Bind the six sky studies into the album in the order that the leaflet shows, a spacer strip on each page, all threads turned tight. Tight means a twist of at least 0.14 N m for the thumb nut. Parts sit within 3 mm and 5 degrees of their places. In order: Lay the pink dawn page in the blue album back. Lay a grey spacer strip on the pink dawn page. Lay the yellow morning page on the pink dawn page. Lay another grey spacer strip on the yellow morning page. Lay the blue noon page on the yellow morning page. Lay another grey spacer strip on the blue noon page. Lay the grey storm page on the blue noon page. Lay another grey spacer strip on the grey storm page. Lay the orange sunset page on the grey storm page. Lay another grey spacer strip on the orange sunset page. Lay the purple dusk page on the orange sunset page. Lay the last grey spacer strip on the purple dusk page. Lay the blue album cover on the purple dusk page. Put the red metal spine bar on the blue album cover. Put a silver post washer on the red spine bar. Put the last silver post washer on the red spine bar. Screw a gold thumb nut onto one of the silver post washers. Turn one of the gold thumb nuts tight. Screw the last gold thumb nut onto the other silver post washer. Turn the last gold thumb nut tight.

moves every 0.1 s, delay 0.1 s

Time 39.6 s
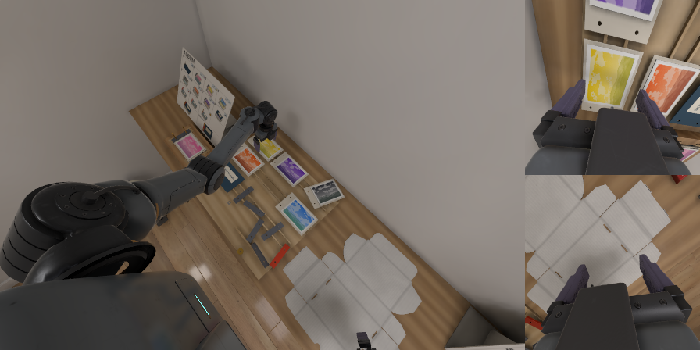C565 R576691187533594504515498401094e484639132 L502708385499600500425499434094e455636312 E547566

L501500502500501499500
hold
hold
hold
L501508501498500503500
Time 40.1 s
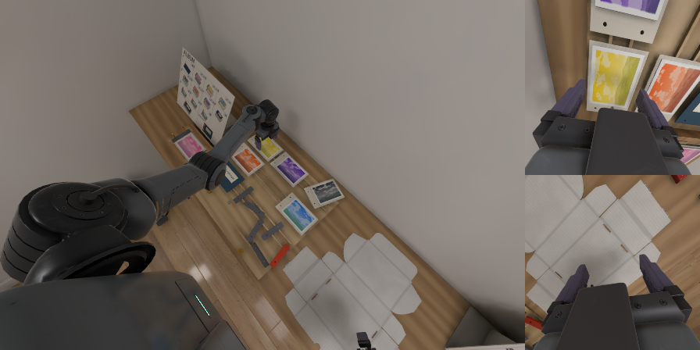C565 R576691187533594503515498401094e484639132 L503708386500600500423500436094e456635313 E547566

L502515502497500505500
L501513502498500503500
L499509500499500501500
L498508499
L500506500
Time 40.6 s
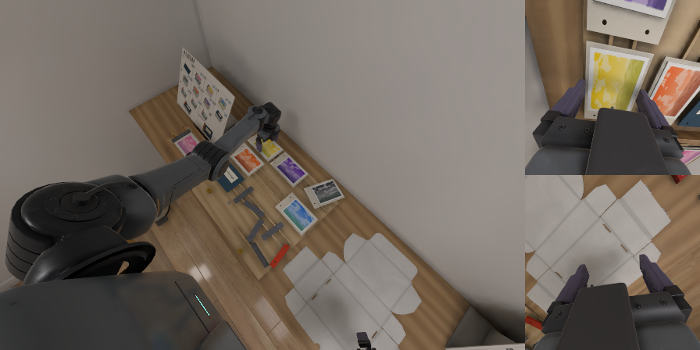C565 R576691187533594503515498401094e484639132 L503714387496600496424494436094e459629318 E547566

L500503500
L498501499
L498501498501500499500
L499502499502500498500
L499502499502500497500
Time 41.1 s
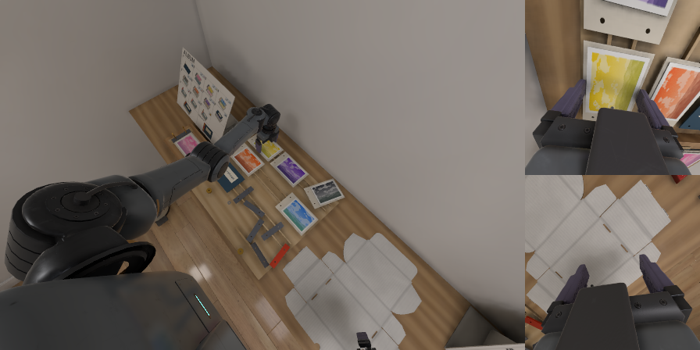C565 R575691187533594503515498401094e484639132 L503716386497600498424496436094e459629318 E547566

L499502500502500497500
L500501500502500498500
hold
L500500500
L500500500500500500488
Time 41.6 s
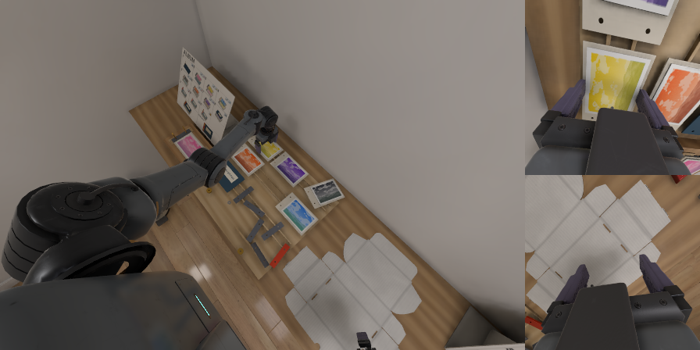C565 R576691187533594503515498401094e484639132 L503716386500600501423500436094e456633315 E547566

hold
L500500500
hold
hold
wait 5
L500492500
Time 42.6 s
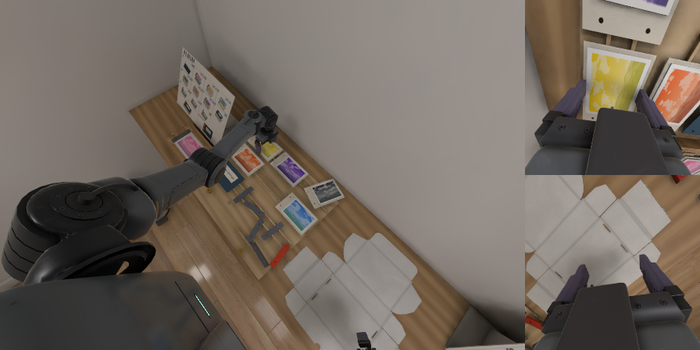C565 R576691187533594503515498401094e484639132 L502716386500600500423500436091e456633315 E547566

L499484499
L494477494
L486473488
L473478477
L460486468
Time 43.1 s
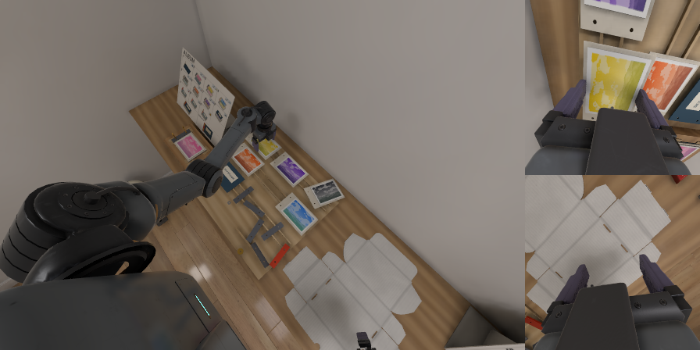C565 R576691187533594503515498401094e484639132 L498705383500600501423501436091e453639309 E547566

L453491462
L451491461
L452490462e497517449
L452491465
L453492480
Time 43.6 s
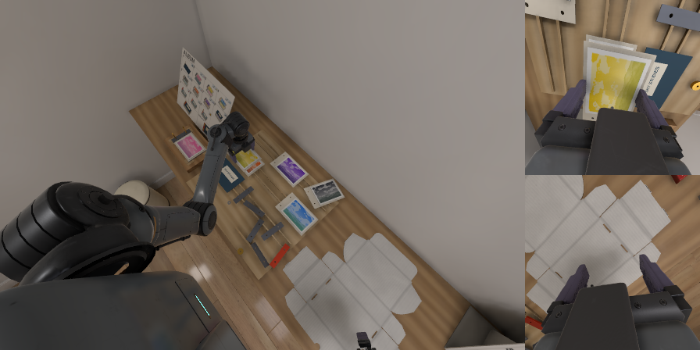C565 R576691187533594503515498401094e484639132 L475700365501600501423501436091e448652282 E547566

L453492498
L452491517
L450491528
L447492532
L446493530
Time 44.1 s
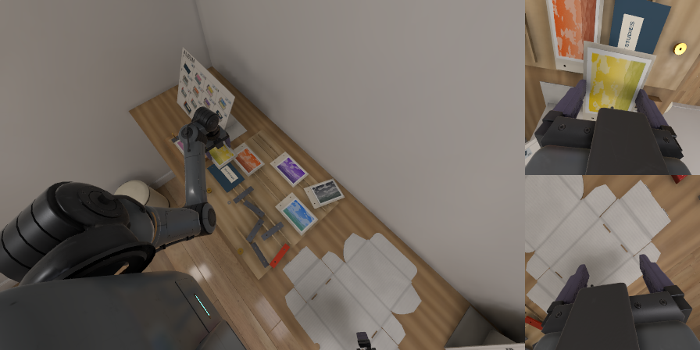C565 R576691187533594504515498401094e484639132 L446695368500600500423500436091e448653280 E547566

L445496526
L444499523
L445500520
L451501517
L464505512
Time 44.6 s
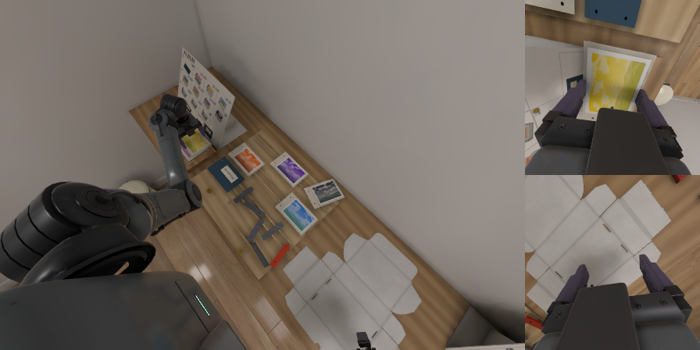C565 R575691187533594504515498401094e484639132 L418693380500600500423500436091e436649296 E547566

L478510507
L490510504
L496508501
L498507501
L499507500
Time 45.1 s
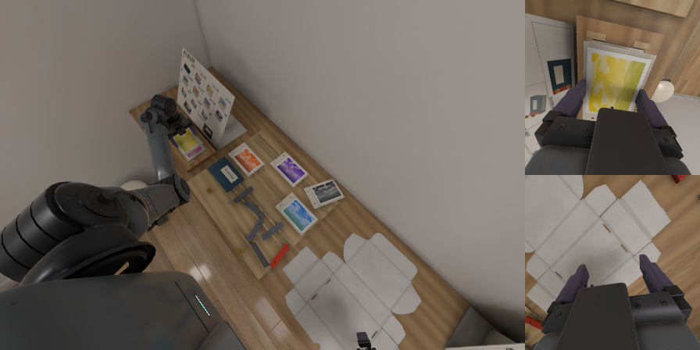C565 R576691187533594503515498401094e484639132 L406698384500600500423500436091e427647300 E547566

hold
hold
L501500500
hold
hold
L500509500
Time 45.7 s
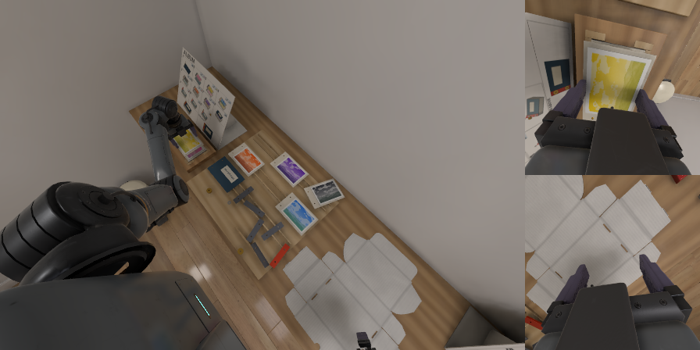C565 R575691187533594503515498401094e484639132 L406699384500600501424500436091e426647300 E547566

L500517500
L500520499
L500519500
L500516500
L500510500500499500510
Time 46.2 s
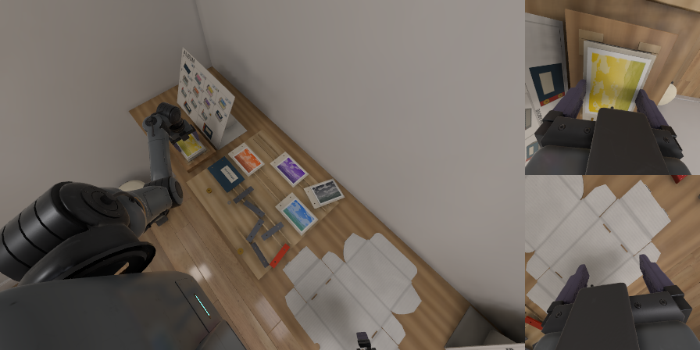C565 R576691187533594503515498401094e484639132 L406709384500600500423500436091e421647299 E547566

L500505500
hold
hold
hold
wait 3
L500486500500500500460
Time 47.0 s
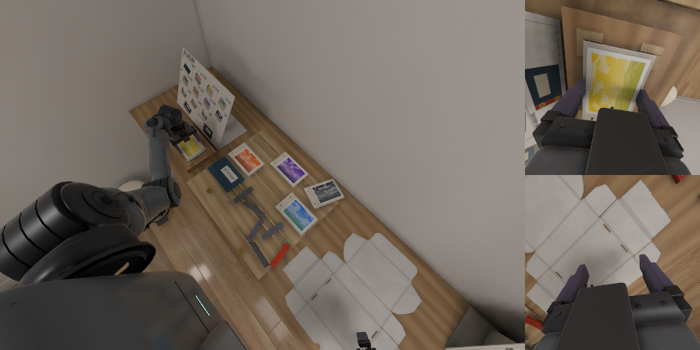C565 R576691187533594503515498401094e484639132 L406711384500600500424500435094e420647299 E547566

L501471500500499500460
L505464497500491500460
L510465490500481500500
L516478482500470500460
L522492477501462499461
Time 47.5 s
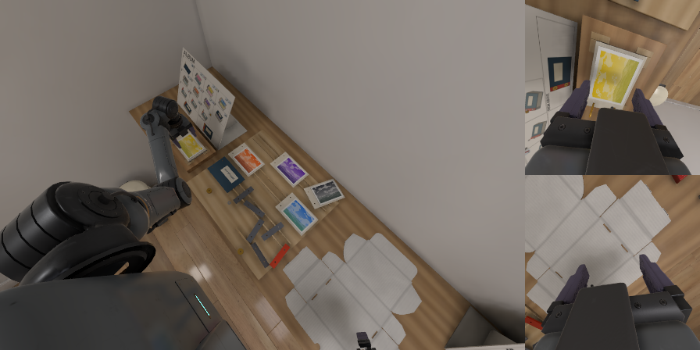C565 R575691187533594503515498401094e484639132 L408698383500600501431501428079e429648298 E547566

L524499476503458498500
L523500478505458498500
L521501480506458497500
L521501481506458495500
L521502482506458494500
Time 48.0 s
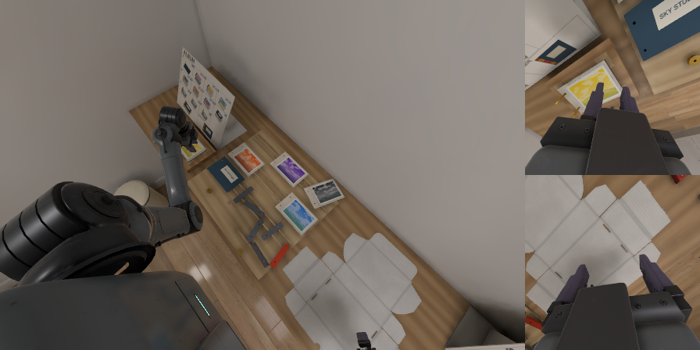C565 R576691187533594503515498401094e484639132 L420694370500600509505509401032e438654279 E547566

L520503483506458494500
L519505483503458494500
L519505482500459494500
L520505483498459494500
L520506483498459494500
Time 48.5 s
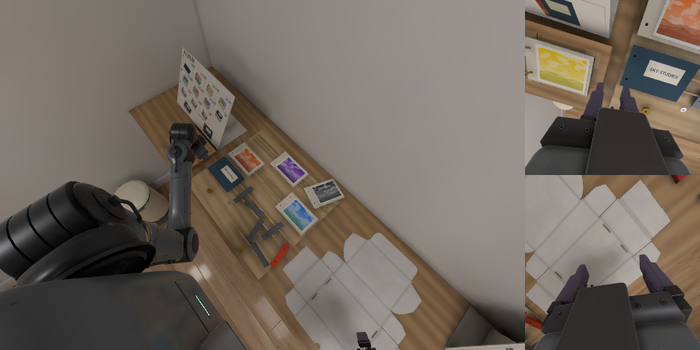C565 R576691187533594503515498401094e484639132 L432696360500599517576511436032e435656262 E547566

L519506484498459494500
L519506483497458494500
L519506483495458495500
L519506482494458495500
L520506482493458496500
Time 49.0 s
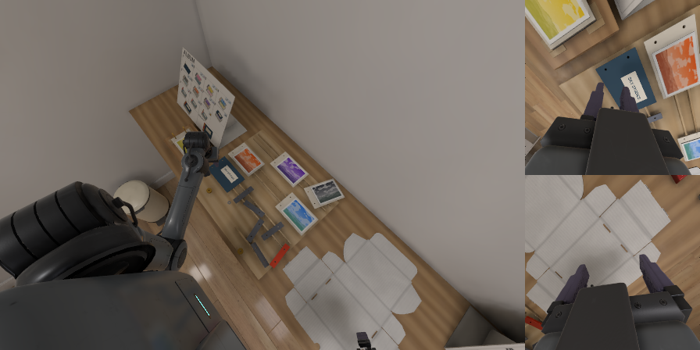C565 R576691187533594503515498401094e484639132 L442699351499599511599500510032e427656257 E547566

L520506481493458497500
L520506482495458498500
L520506482496458499500
L520506482498458499500
L521506482499458500500
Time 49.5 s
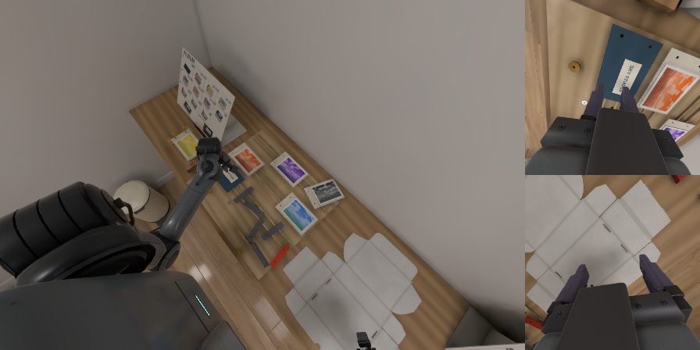C565 R576691187533594503515498401094e484639132 L452702341500600501567499574032e421655259 E547566

L522506482500458500500
L523506482500458500500
L524507481500458500500
L524507480500459500500
L523507480500462500500
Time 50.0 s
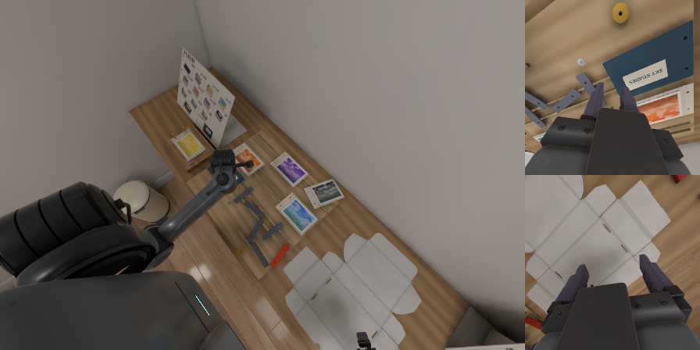C565 R576691187533594503515498401094e484639132 L466706330500600500484500599032e416655261 E547566

L521507482500466500500
L516505487500476499500
L510502492500486499500
L504501496500494500500
L501500499
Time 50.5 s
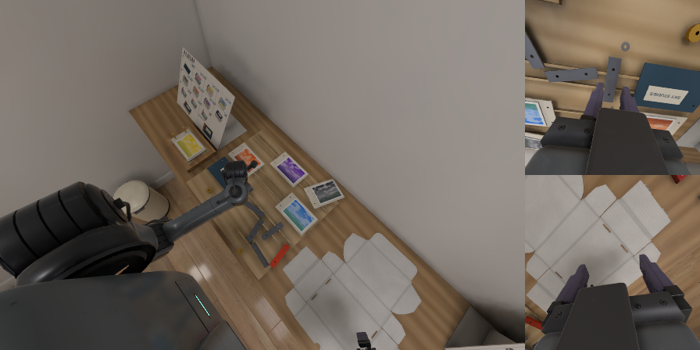C565 R576691187533594503515498401094e484639132 L475709322501600500436500577032e416655265 E547566

hold
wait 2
L500500500500500500504
hold
L500505501
L500513501
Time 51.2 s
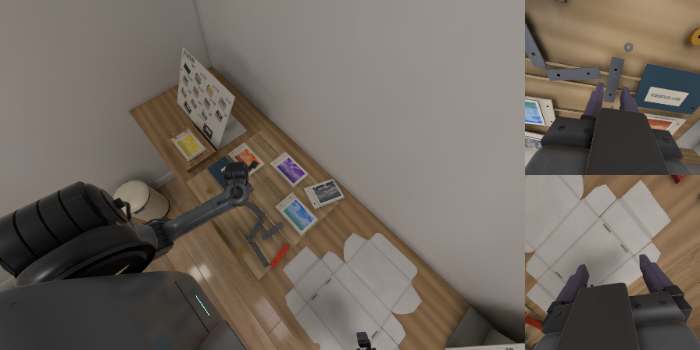C565 R575691187533594503515498401094e484639132 L476709322500600500435500576036e416655265 E547566

L500517500
L500514500
L500509501
L500507501500501500500
L500505500
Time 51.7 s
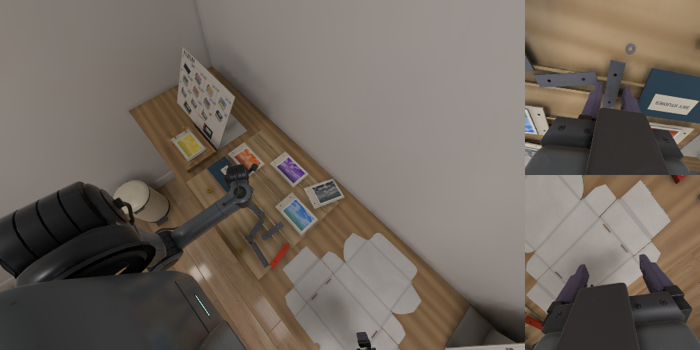C565 R575691187533594503515498401094e484639132 L476716322500600500435500576036e424656258 E547566

hold
hold
L500500500500500500478
hold
hold
